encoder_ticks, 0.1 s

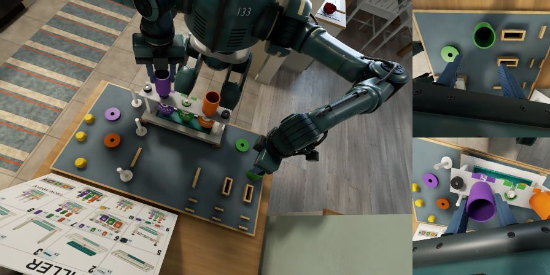R joints 115 33 -87 108 -65 99 -128, 377 -97 991, 0 0 -100, -44 90 0, 43. L joints 111 47 -104 95 104 -90 -57, 485 242 898, 0 0 -100, 97 -23 0, 62. Torso joints 251. Base. Camera 702 63 1416, -41 2 -91, -28 95 14
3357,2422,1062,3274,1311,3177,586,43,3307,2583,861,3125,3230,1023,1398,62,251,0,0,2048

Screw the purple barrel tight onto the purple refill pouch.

3356,2423,1063,3273,1312,3177,585,34,3289,2614,846,3111,3210,1039,1455,62,251,0,0,2048
